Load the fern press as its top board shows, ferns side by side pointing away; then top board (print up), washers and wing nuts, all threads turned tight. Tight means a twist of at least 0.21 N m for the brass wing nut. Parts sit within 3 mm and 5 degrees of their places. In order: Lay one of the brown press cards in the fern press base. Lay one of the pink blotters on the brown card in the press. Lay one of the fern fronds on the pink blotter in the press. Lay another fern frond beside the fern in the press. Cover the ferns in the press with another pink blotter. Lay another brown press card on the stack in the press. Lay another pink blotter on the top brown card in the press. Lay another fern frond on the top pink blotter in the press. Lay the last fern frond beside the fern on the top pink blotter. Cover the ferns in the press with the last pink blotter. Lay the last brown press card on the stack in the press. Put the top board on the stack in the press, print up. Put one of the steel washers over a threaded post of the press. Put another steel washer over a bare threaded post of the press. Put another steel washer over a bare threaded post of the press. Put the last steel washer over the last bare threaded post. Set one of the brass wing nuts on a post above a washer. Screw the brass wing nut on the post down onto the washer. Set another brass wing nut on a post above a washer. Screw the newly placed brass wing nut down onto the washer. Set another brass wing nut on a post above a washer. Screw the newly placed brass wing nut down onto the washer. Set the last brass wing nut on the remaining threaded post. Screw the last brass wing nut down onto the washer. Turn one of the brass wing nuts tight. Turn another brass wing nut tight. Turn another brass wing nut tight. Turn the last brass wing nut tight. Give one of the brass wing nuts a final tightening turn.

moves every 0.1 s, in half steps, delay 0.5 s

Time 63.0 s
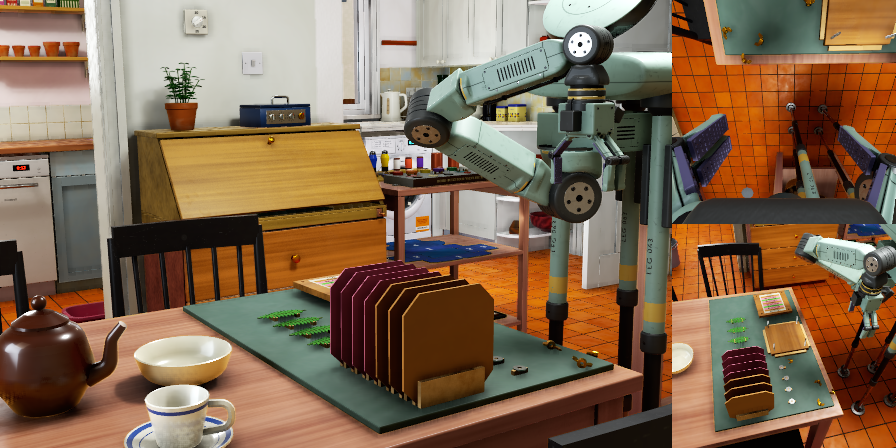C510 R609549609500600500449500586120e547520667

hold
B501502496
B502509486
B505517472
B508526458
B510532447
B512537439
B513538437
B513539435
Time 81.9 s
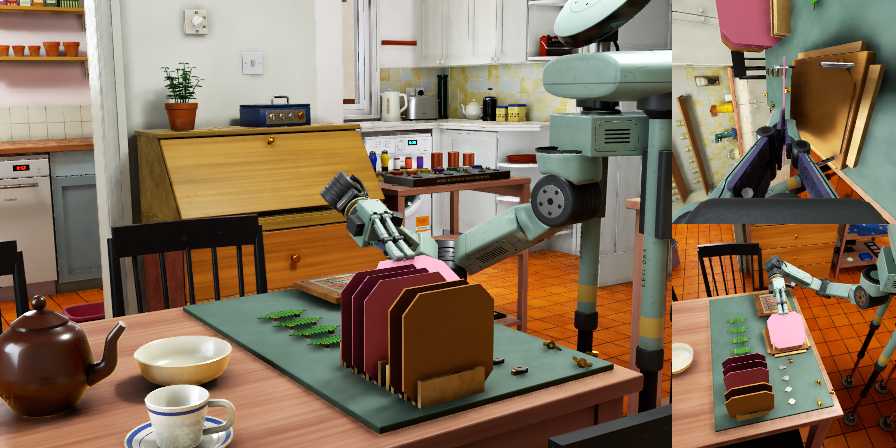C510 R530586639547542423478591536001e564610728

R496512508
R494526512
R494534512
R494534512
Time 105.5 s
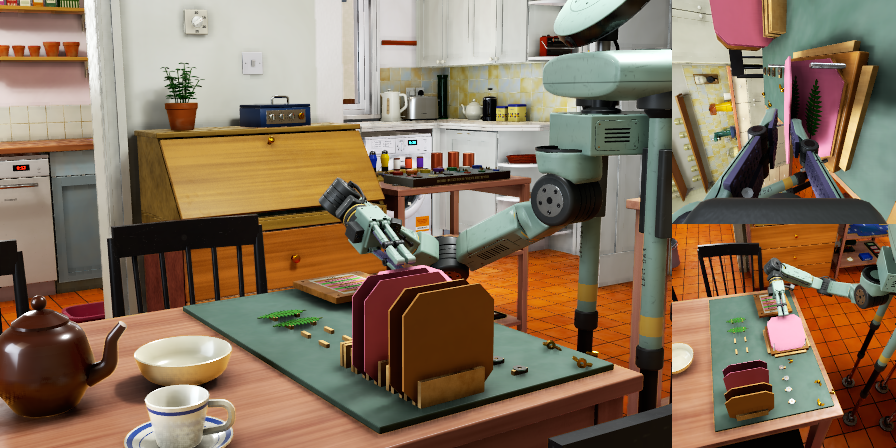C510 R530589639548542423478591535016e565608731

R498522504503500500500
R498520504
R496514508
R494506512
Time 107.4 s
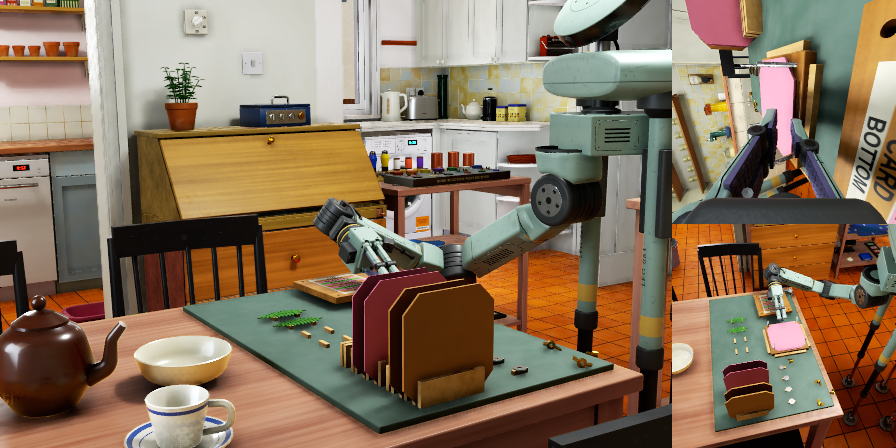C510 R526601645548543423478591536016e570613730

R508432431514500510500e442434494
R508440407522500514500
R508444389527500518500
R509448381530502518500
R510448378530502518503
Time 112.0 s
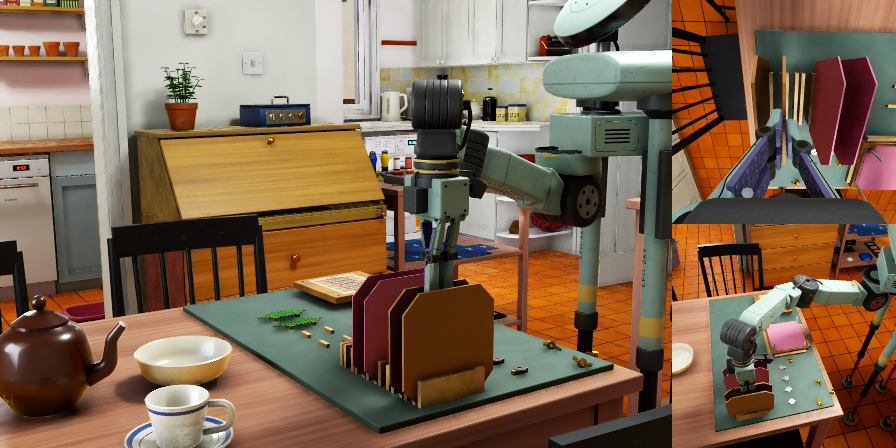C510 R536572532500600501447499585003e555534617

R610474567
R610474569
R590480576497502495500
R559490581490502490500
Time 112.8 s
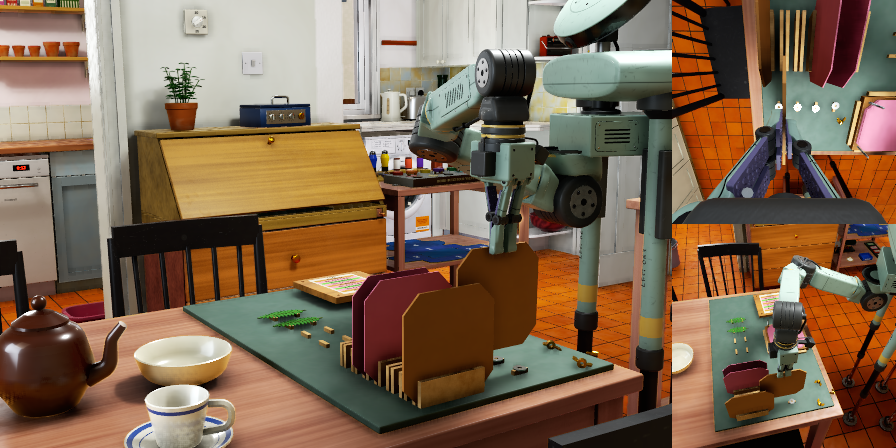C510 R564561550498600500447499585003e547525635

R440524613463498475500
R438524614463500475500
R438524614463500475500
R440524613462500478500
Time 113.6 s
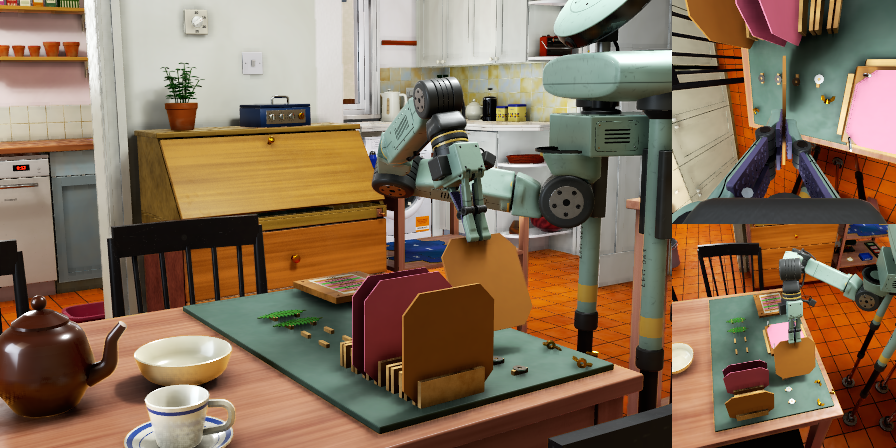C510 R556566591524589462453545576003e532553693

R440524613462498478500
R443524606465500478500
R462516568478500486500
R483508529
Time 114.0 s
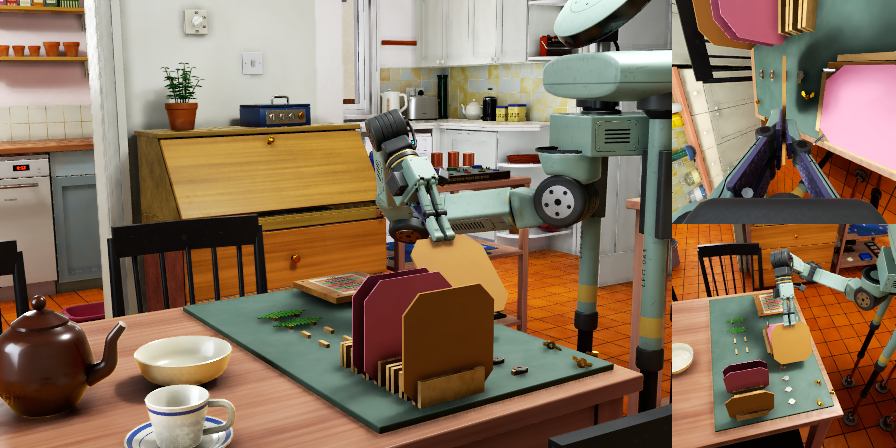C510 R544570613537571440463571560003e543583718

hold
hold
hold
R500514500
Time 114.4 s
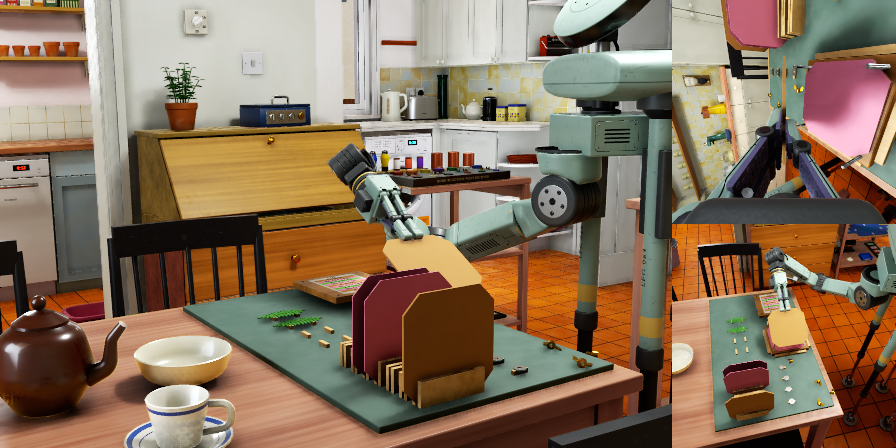C510 R532575635546546424475589539003e558603727

R500528500
R500536500
R498534501
R500530500
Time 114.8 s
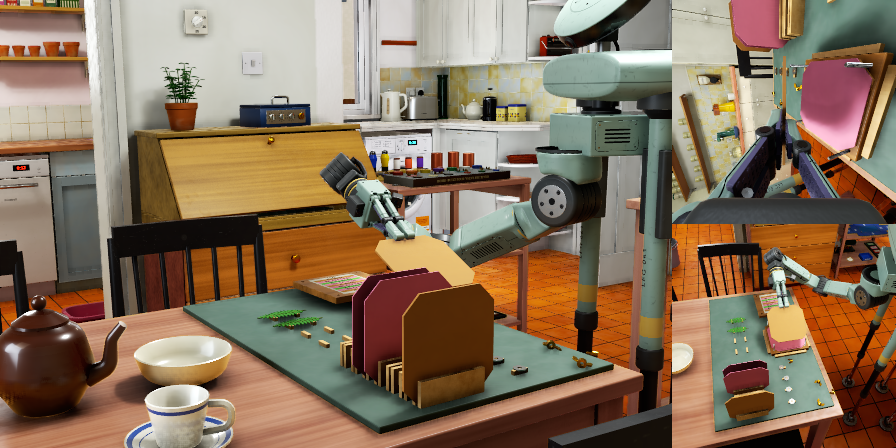C510 R530576639548543423477590536003e560605727

R500528500
R500526500
R500524500500500500510
R500514500500500500503
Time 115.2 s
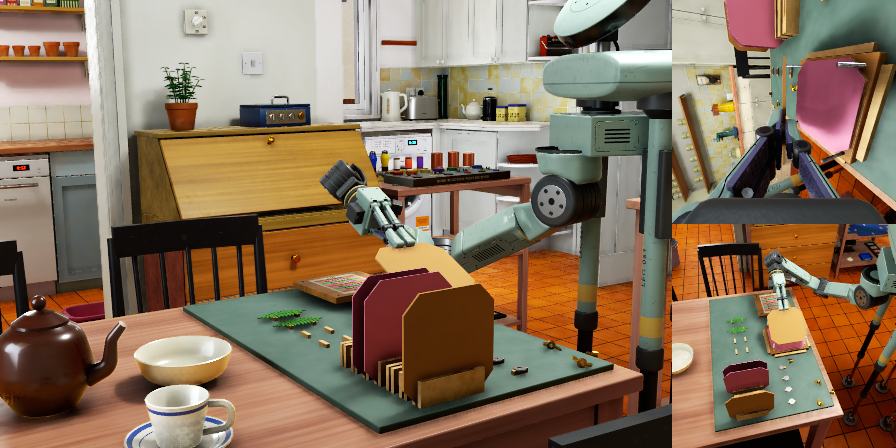C510 R530580639548542423478591536003e561609726

R500504500500500500511
R498500501
R498500501
R498498501
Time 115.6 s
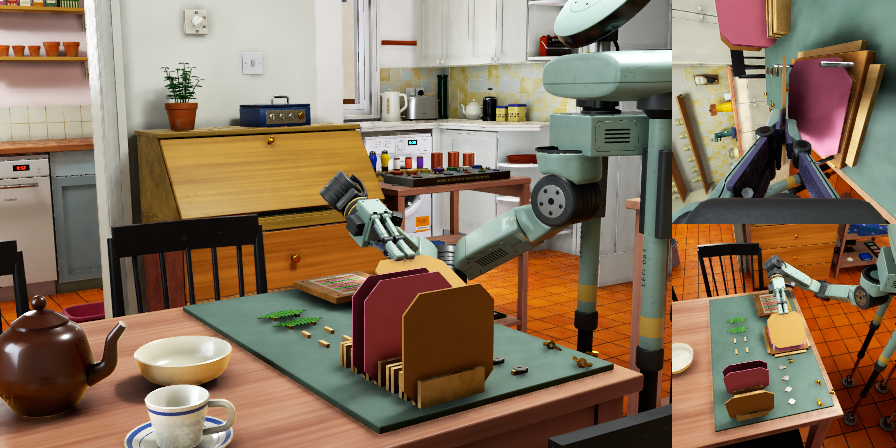C510 R530586639548542423477591536003e564612725

R498500501
R496514505
R495528511
R493536515
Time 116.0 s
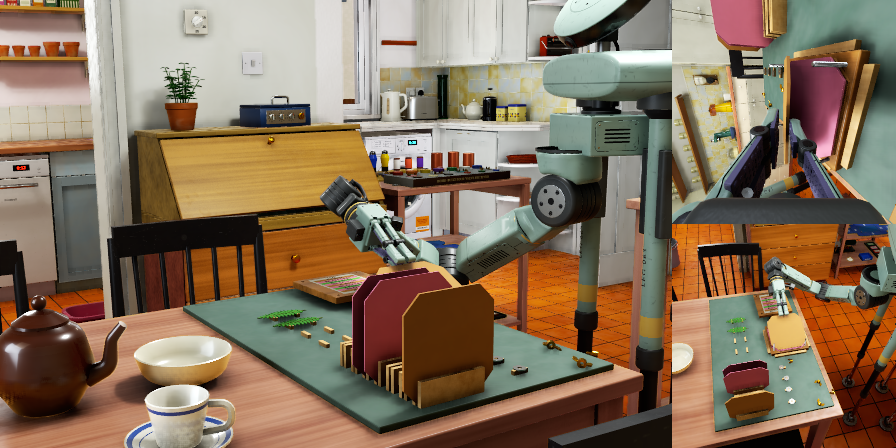C510 R530588639548542423478591536015e565614725

R492534513
R494530509
R498524504
R500522500
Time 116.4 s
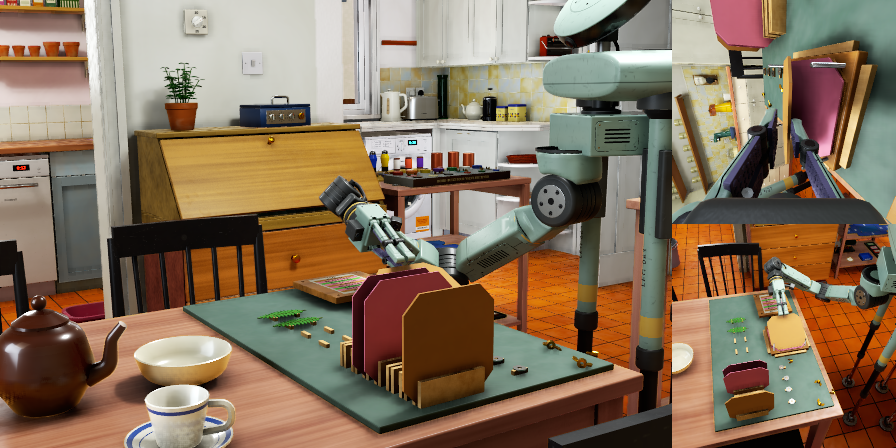C510 R530589640548542423478591536016e565614725

R500520500e507504503
R496514505
R492506513
R492502516
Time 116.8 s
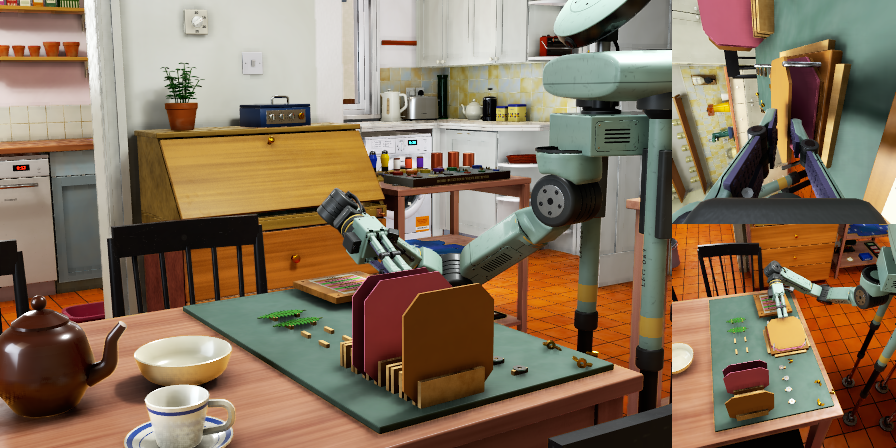C510 R528596642548542423478591536016e568617724

R493502515
R494502509
hold
hold
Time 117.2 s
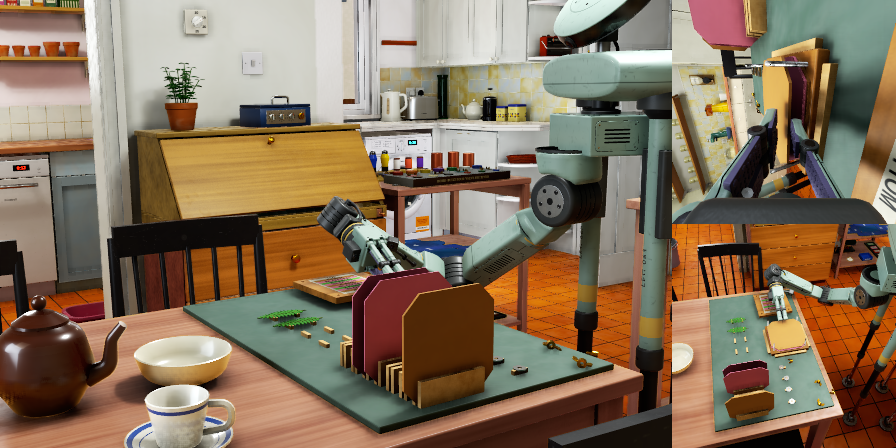C510 R528600642548542423478591536016e569619725

hold
R500470490
R499440478503500500500
R498426460508500504500
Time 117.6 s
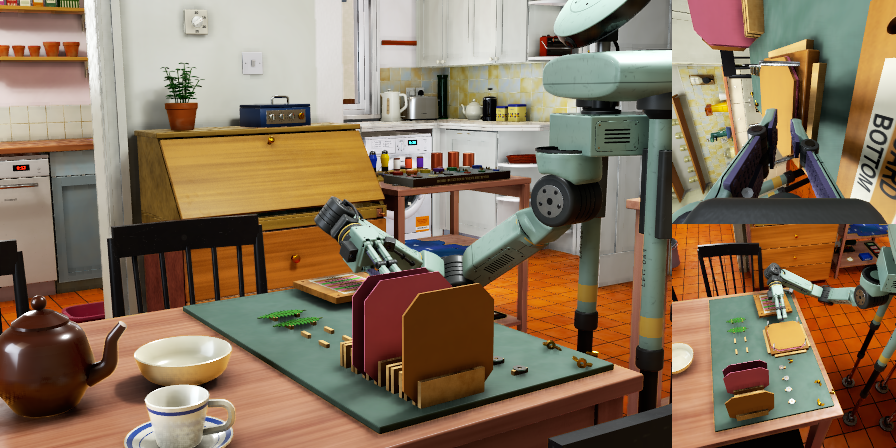C510 R527600645548542423478591536016e569618725

R499432440516500508500
R497438416523500516500
R498440399530500518503
R497442392534500520500
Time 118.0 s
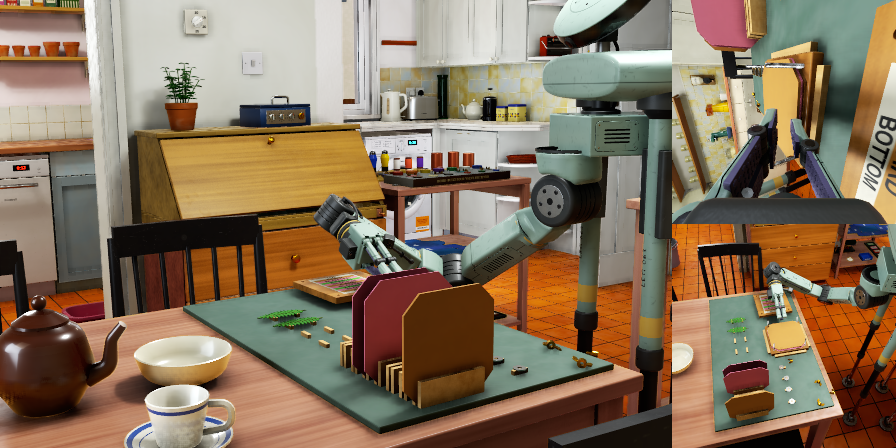C510 R526596644548542423478591536016e568617725

R495442389535502522500
R495446389533502523500e424366424
R494450387533502523504
R494460384535500522500
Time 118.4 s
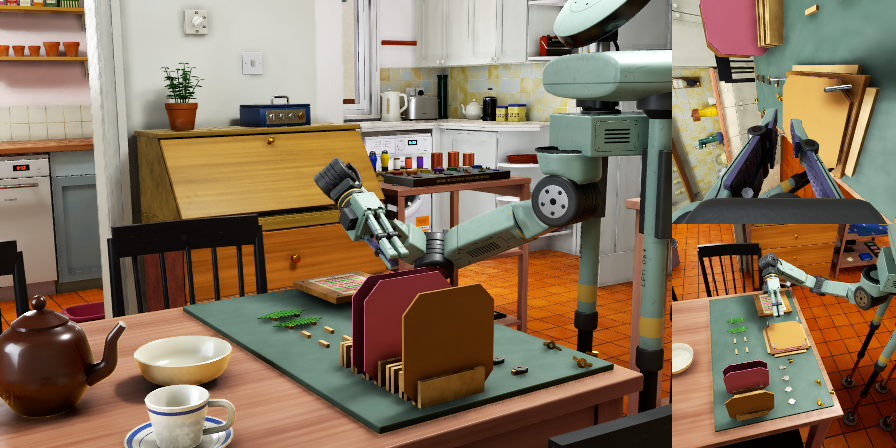C510 R526583631544556430470583547016e556604724

R494470384535500522500
R494480380536502524500
R494486377536502524500
R495492374536502524500e516390345
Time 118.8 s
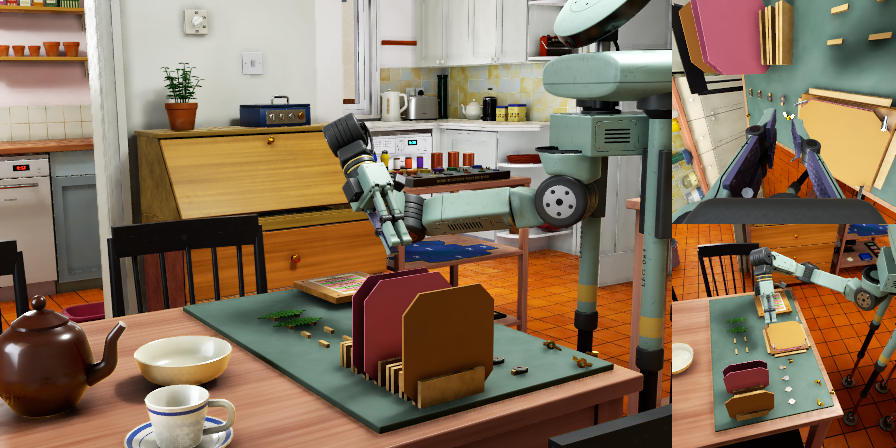C510 R525571608534577446459563566020e538578711

R493496375536500524503e536398335
R491496376537500525500
R492496384534502525500
R494498426521502517500
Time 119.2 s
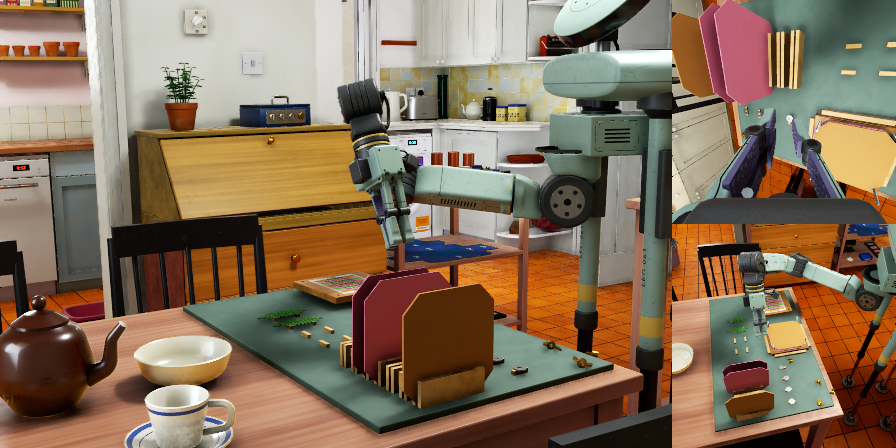C510 R525566587523591465452542577020e530553686

R496500473
hold
hold
hold
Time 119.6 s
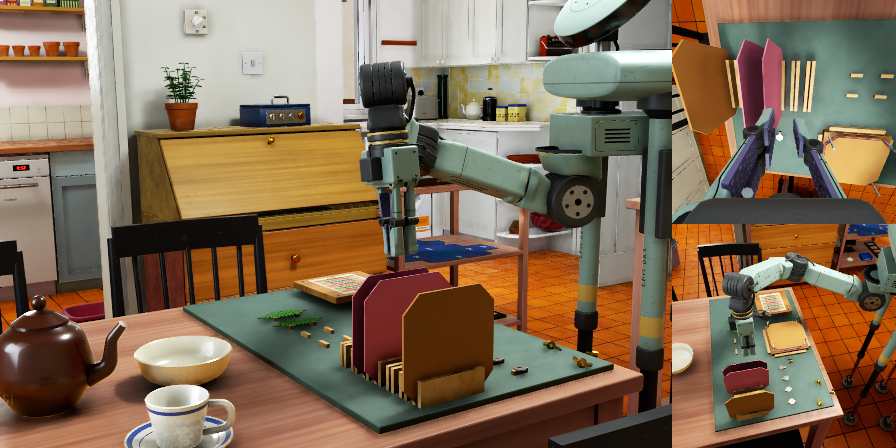C510 R524564559506600494447508584023e537534651

hold
hold
R500516500503500500500
R500530500504500502500
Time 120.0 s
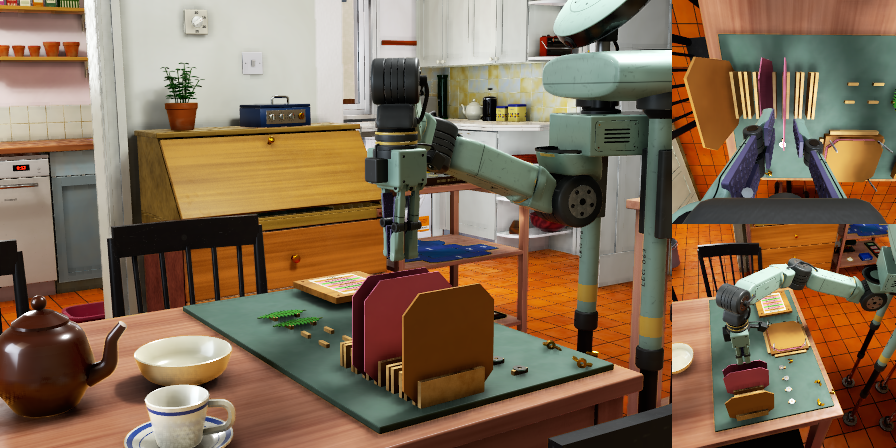C510 R523564552500600500448500585023e544531636

R500540500
R498538501501500502500
R498524501
hold
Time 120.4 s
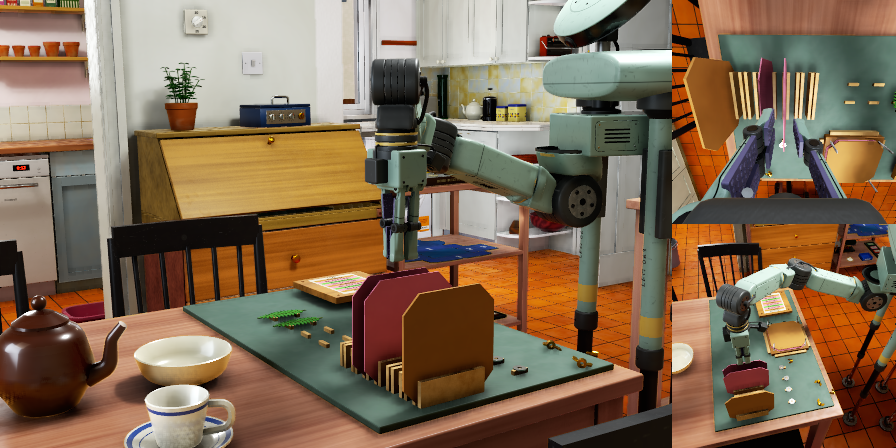C510 R523564552500600500448500585023e544531636

hold
R500500500500500500477
hold
hold
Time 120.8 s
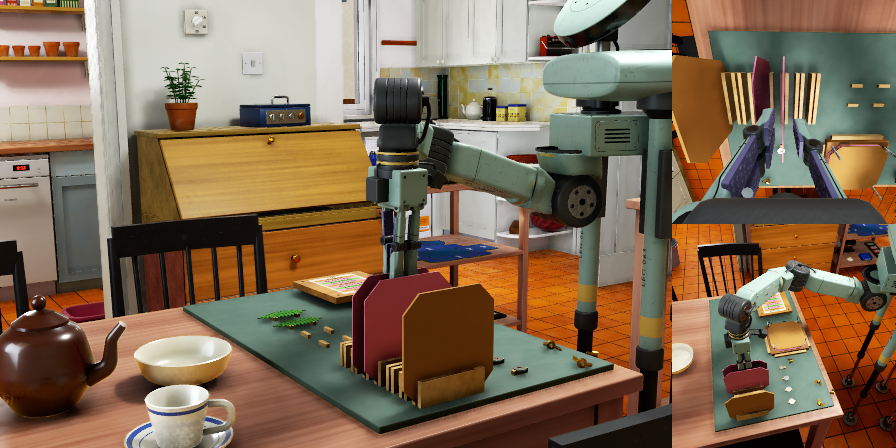C510 R523571553499600502447498585023e542534637

hold
hold
hold
hold
hold
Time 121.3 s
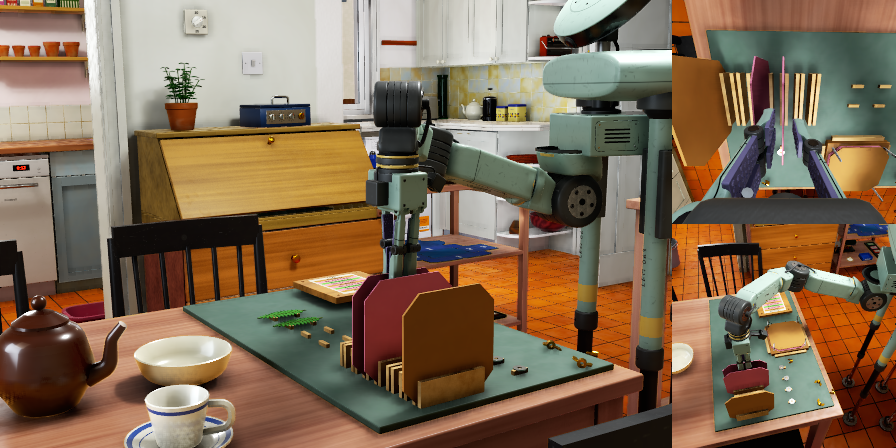C510 R523572552499600502448498585018e542534637

hold
hold
R508486504
R518472512
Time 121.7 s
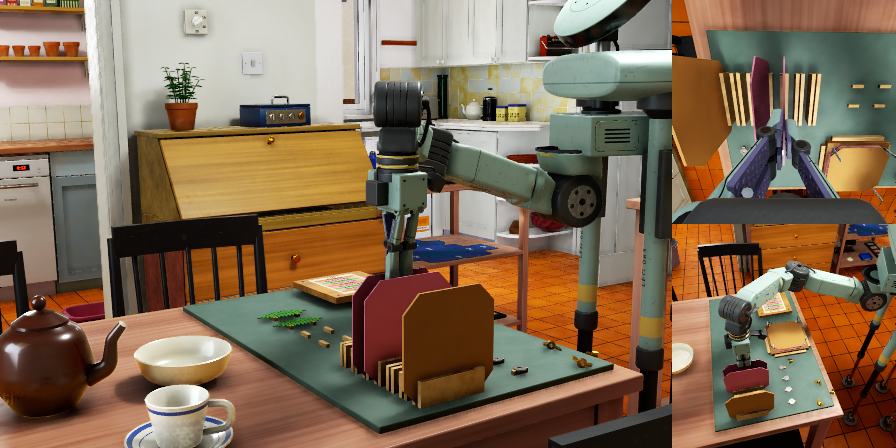C510 R523572552499600502448498585002e542534637

R543468526
R568472541
R593478557
R608482566
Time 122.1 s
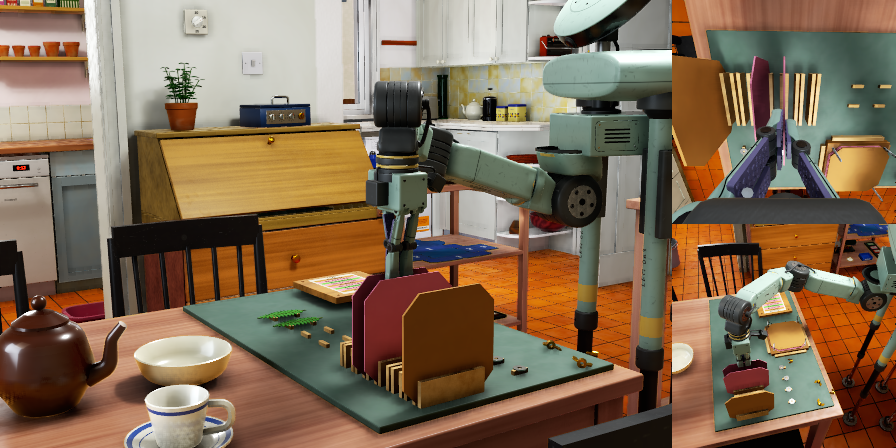C510 R523572552499600502448498585001e542534637

R615484570503500498500
R611486574502500496500
R582494582491500491500
R542504591479500483500
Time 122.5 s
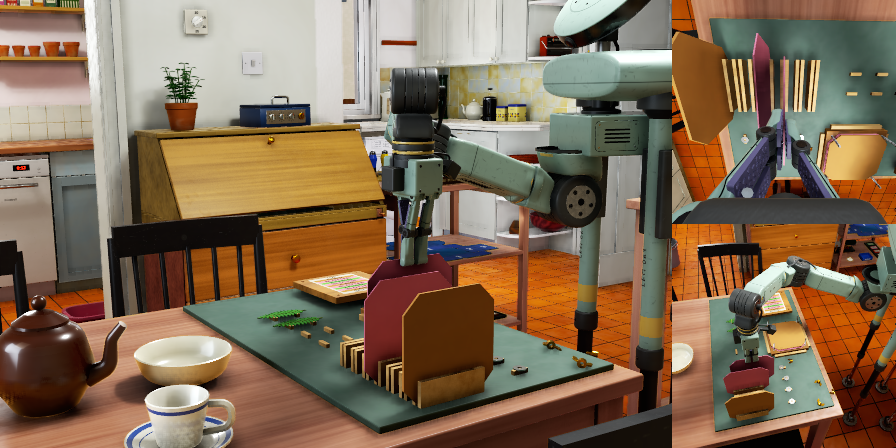C510 R531567557498600501448498585001e541531643

R495516601466500475500
R464522609457500469500
R446526611453500467500
R443526611450500467500
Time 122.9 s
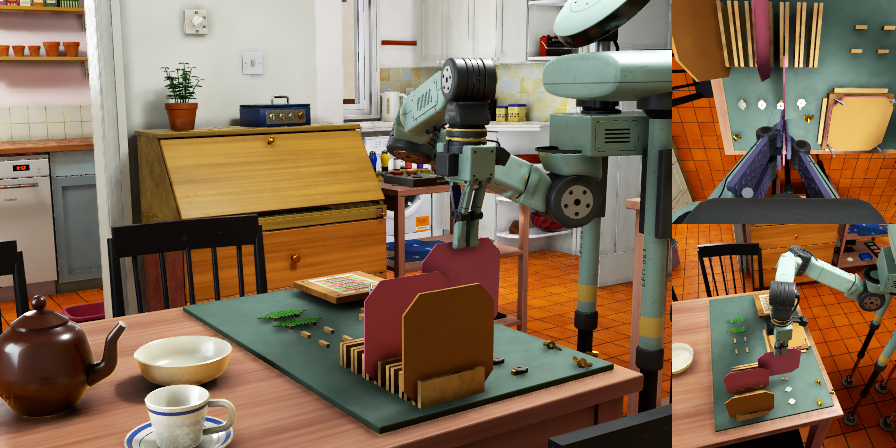C510 R553563571498600501447498585001e538527655

R442526612448500468500
R442524612451500468500
R443524611451498468500
R443524611452498470500
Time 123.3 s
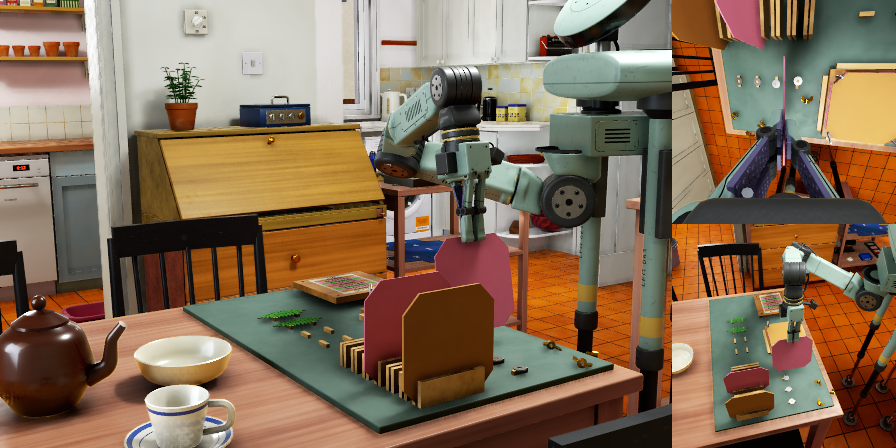C510 R555565591512597480449524583001e532541685

R442526612449500470500
R445524607453500472500
R463518570470500482500
R487508526490498492500
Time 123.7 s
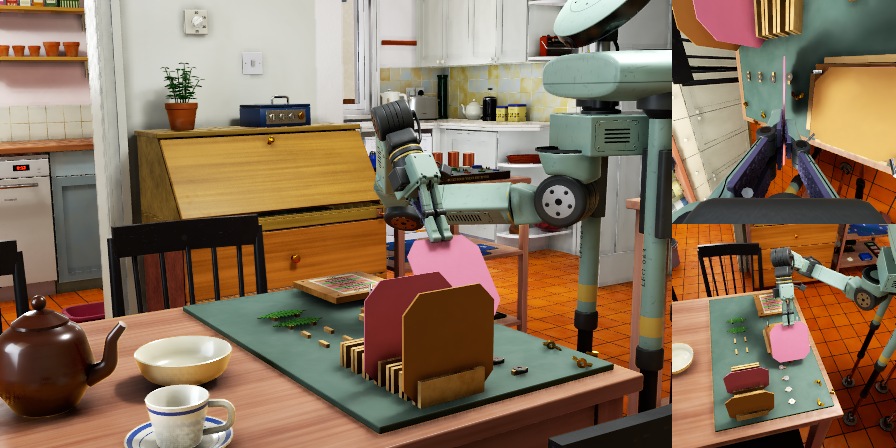C510 R543570613532579447459562567001e541576716

hold
R500500500
R498502501
R498512501e505504504
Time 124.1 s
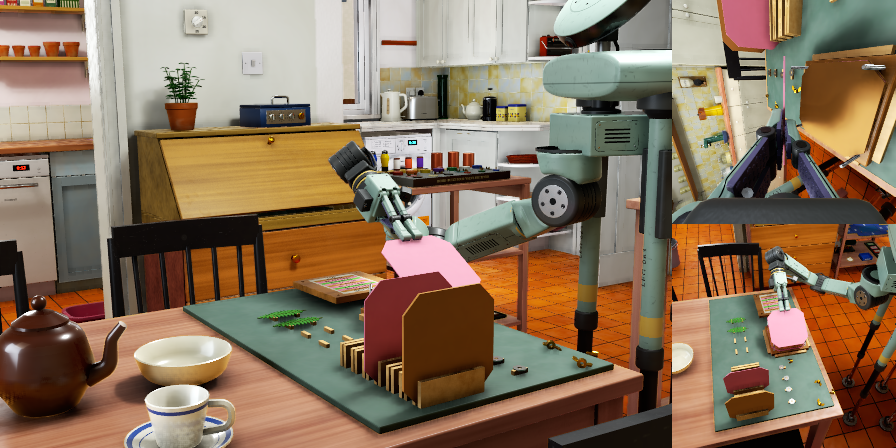C510 R532575636546547425475588540001e558604726

R500524500e511512502
R500530500e513516501
R499530498
R499528498
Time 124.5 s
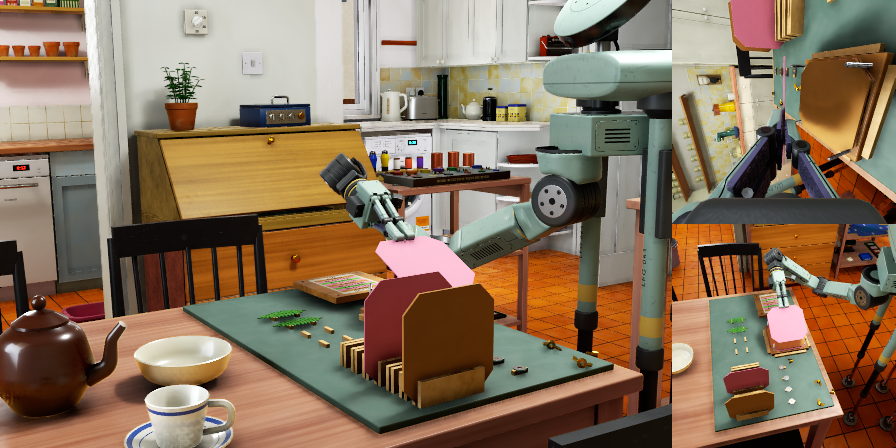C510 R530576639548543423478590536001e559606726

R500526500
R502526499
R500524500500500500510
R498514501500500500503
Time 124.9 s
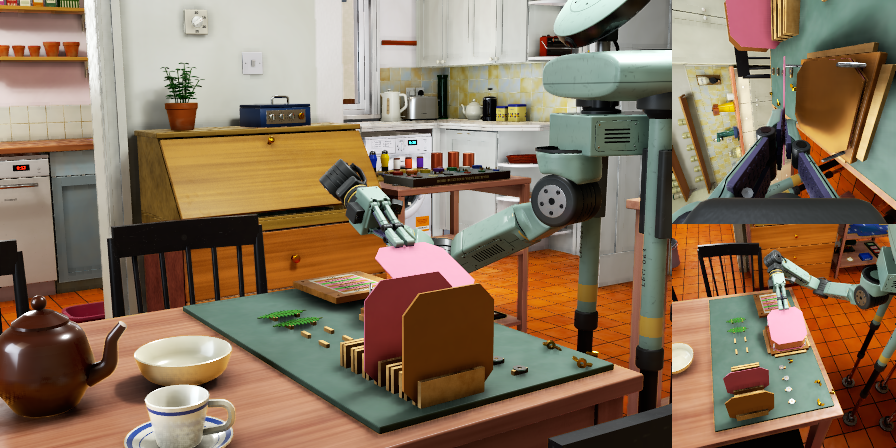C510 R530580639548542423478591536001e561608726

R498504501500500500514
R498500501
R498500504
R496512508
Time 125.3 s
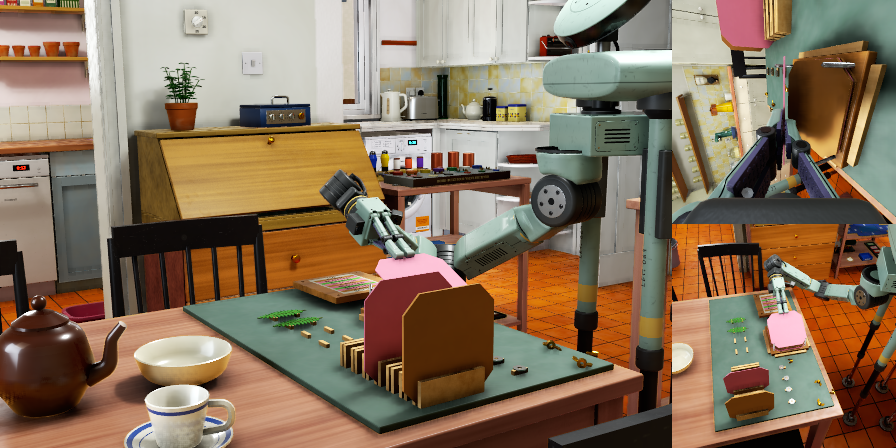C510 R530585639548542423478591536001e563612725

R494526512
R494534512
R492534513
R494530509
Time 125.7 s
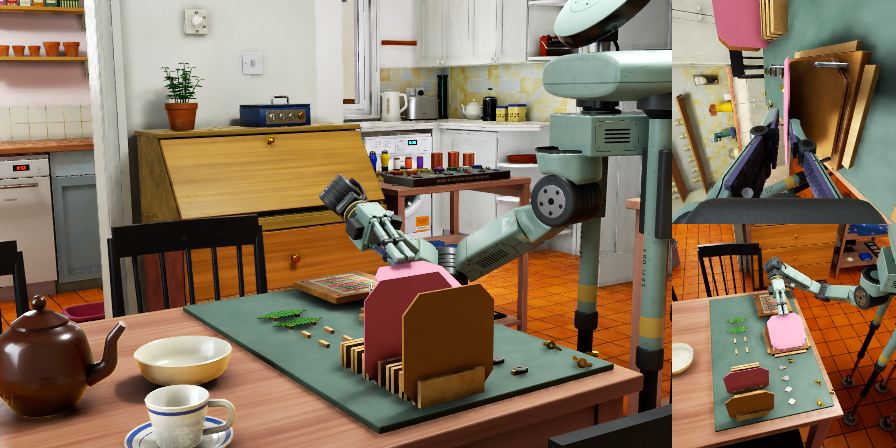C510 R530587639548542423478591536015e564613725

R498526504
R500522500
R500520500
R496514505
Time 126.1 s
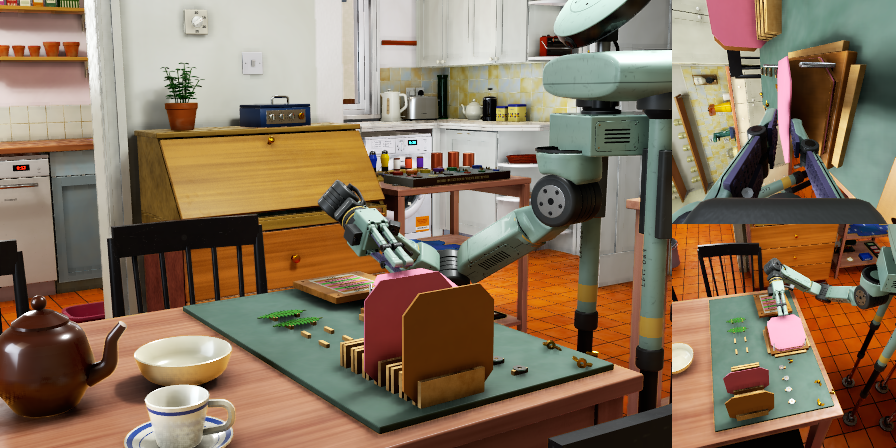C510 R529591641548542423478591536016e566615725

R494508512
R492502516
R492500513
R494500509
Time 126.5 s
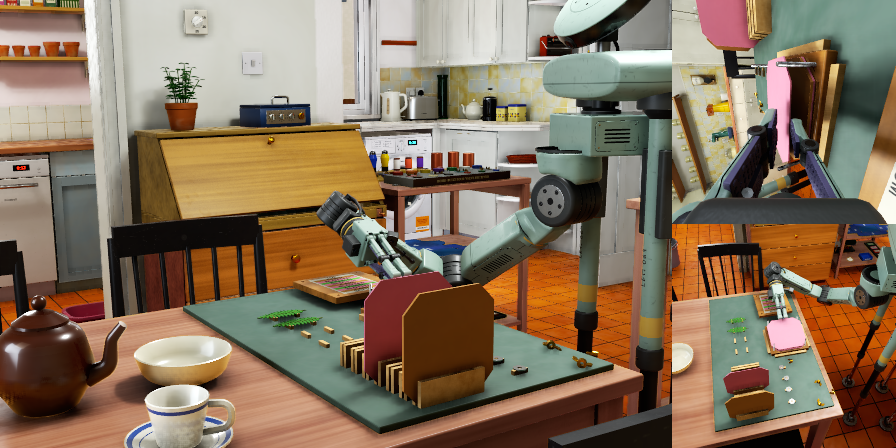C510 R528597642548542423478591536016e568618724

hold
hold
hold
R493482493
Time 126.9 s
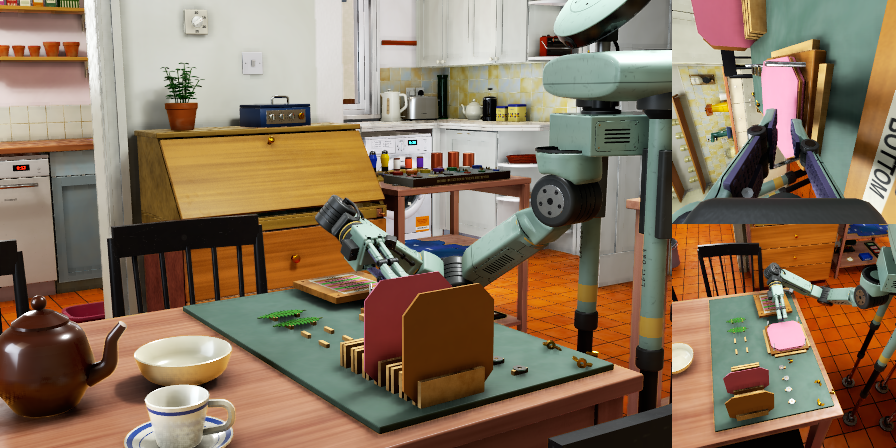C510 R527599644548542423478591536016e569619724

R484464487504500502503
R472462481512500506500
R461476476521502512509
R448488468531500520500
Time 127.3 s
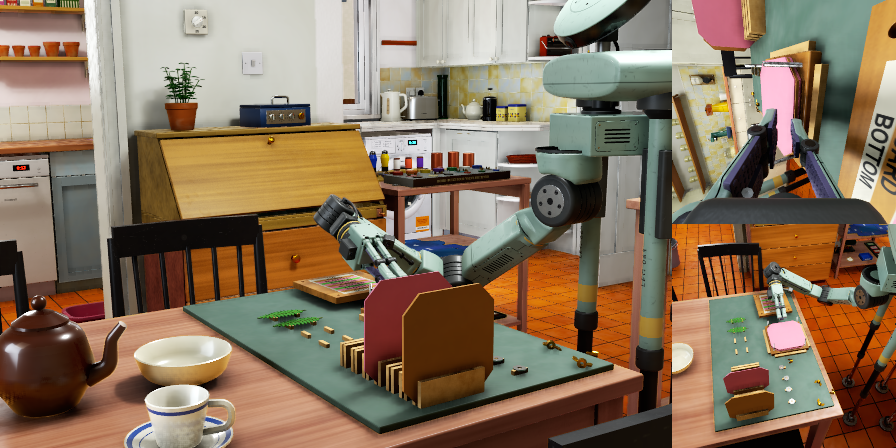C510 R526599645548542423478591536016e569618724

R439496462537500525509e431406489
R438502460541500527500e434396486
R435504460544502528509e437380483
R435504460544502528500e442386470
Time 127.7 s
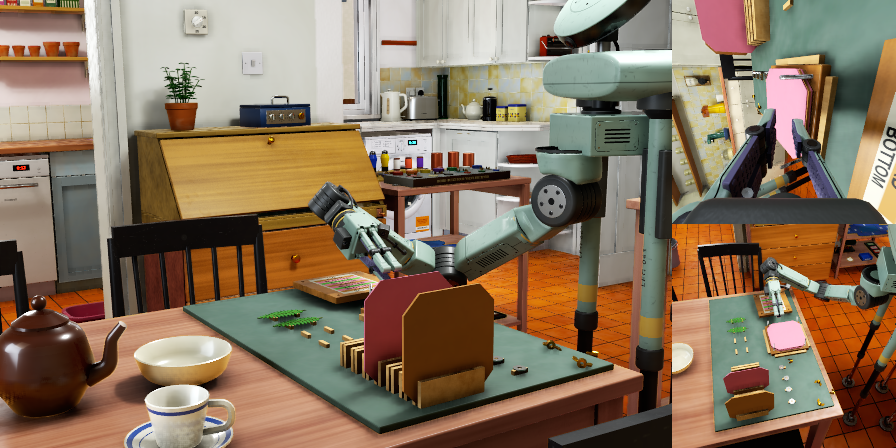C510 R522593642547548425475588541020e563613725

R435504460544502528509e446392455
R435504460544500528500e453386447
R434504461545500529509e457386435
R435502463545500529500
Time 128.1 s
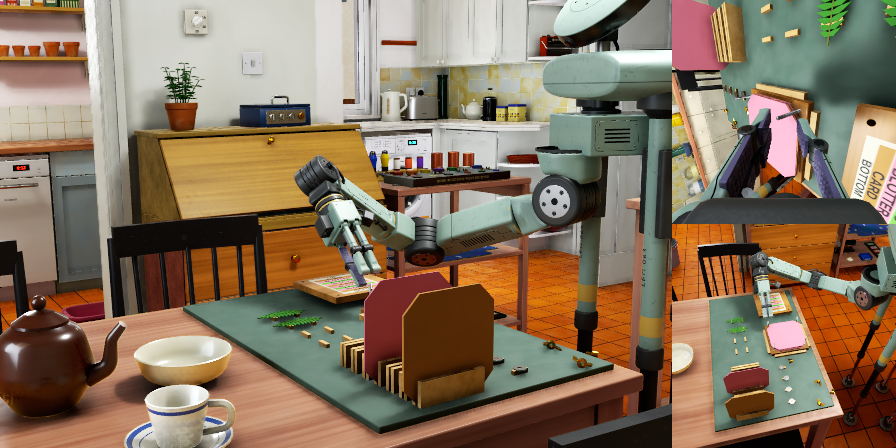C510 R510593635537573442461569562032e550594722

R438504463544500528507
R443506467537500525500
R452510470528500519500e486452432
R465518481515502511500e492462454
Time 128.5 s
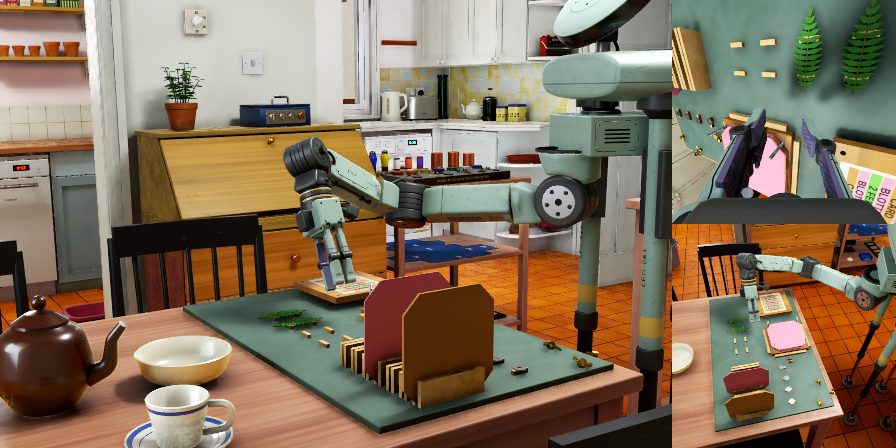C510 R497593626521592468451538578044e539571714

R475522486506502505500
R487516495
hold
R500502500
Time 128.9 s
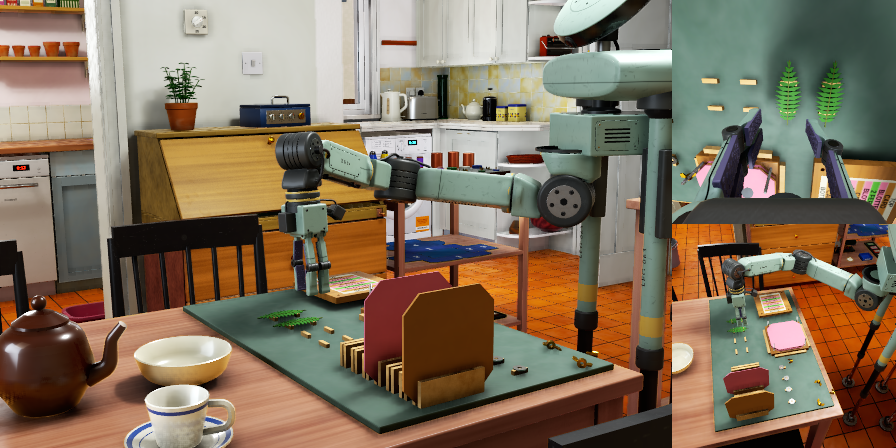C510 R486594620505600493447509584054e532555697

hold
hold
hold
R500518500
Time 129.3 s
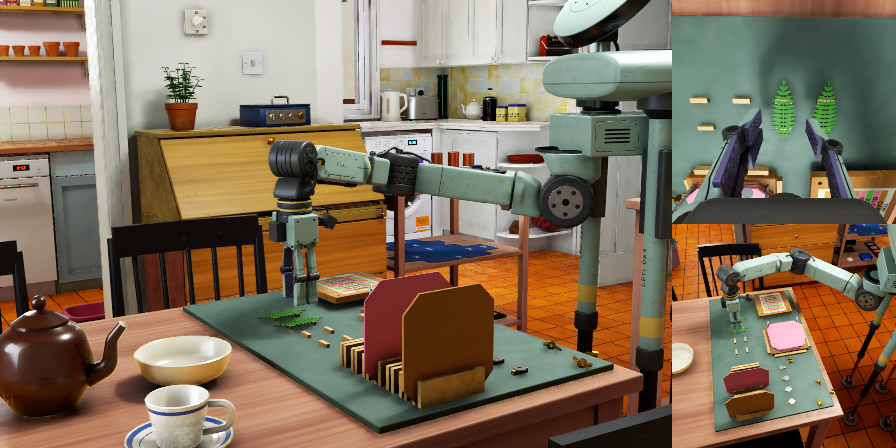C510 R481597617500600500447500585054e531551690

R501536502
R501542502
R500534500
R502528499
R501526502
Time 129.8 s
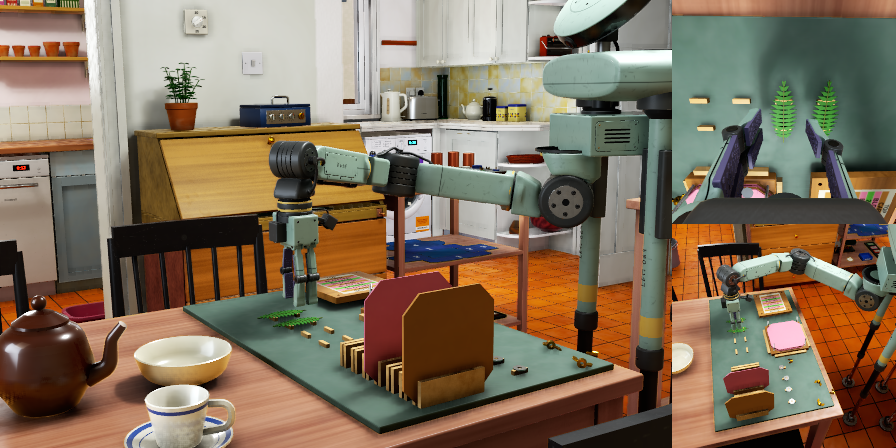C510 R481597616500600500447500585054e531551690

hold
R498504501
hold
R500500500500500500487
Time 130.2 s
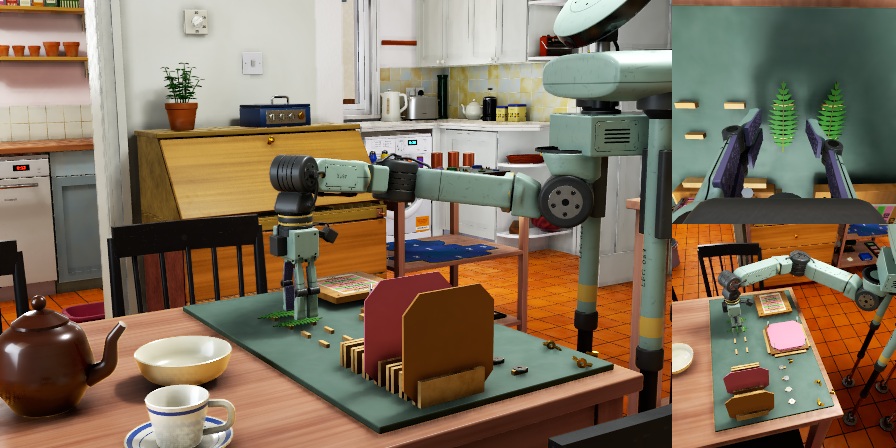C510 R481604617500600500447500585054e531554691

hold
hold
hold
hold
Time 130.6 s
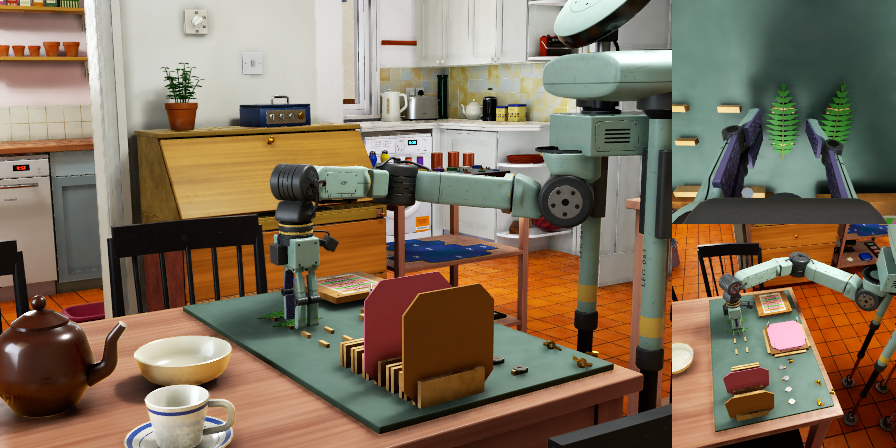C510 R481608617500600500447500585054e531556692

hold
hold
hold
R509470499
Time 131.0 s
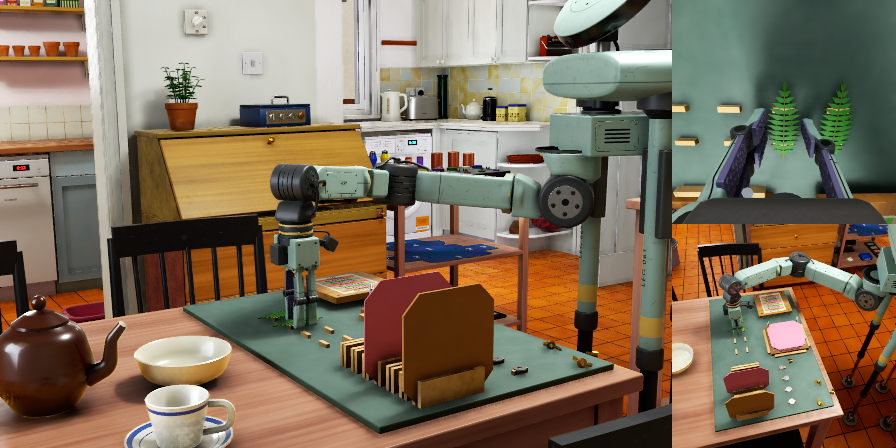C510 R481608617500600500447500585042e531556692

R522440499
R549428500
R576442500
R602458499
R618466500502500499500e521456544
R629474500e523450540
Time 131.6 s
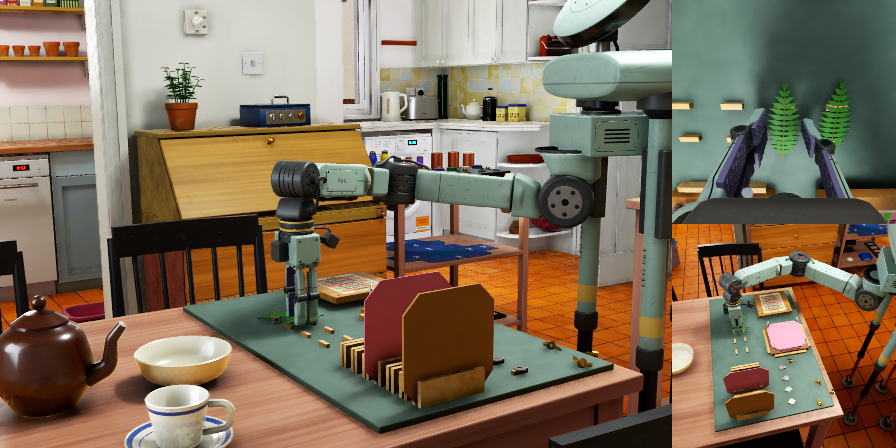C510 R482604617500600500447500585042e531555692

R635482501
R636492499
R634496499
R618504500
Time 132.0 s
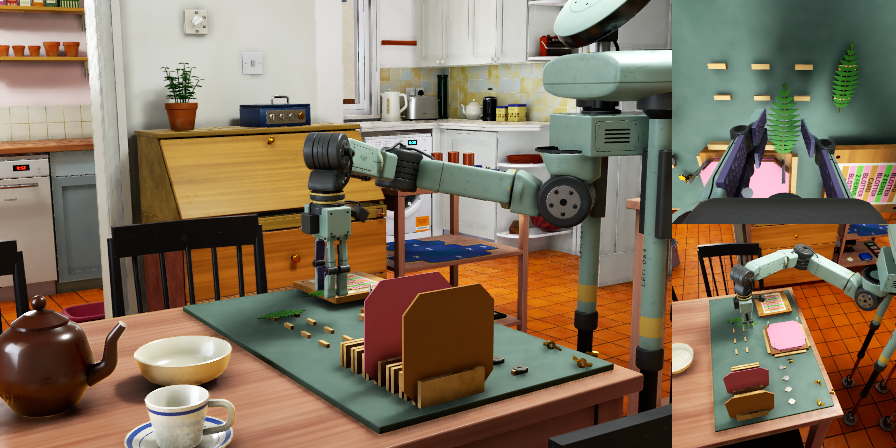C510 R499593617499600500447500585042e533549698

R598512500
R566522500
R536524499
R514518500
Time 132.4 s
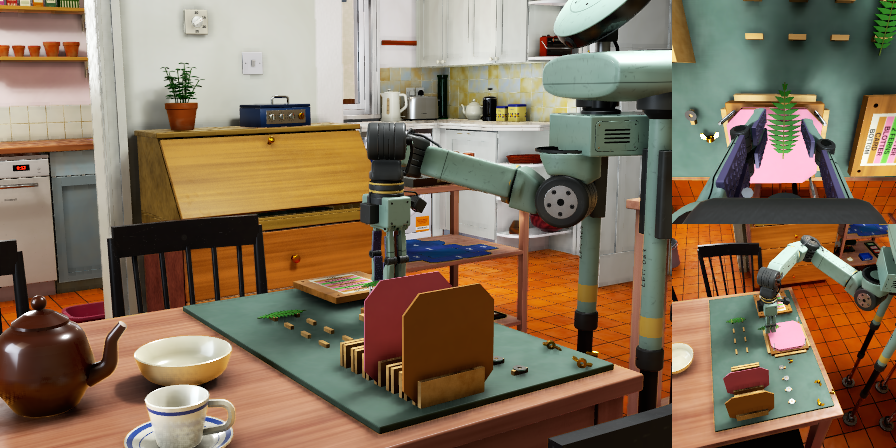C510 R525589617499600500447499585042e537541705

hold
hold
hold
R502514499
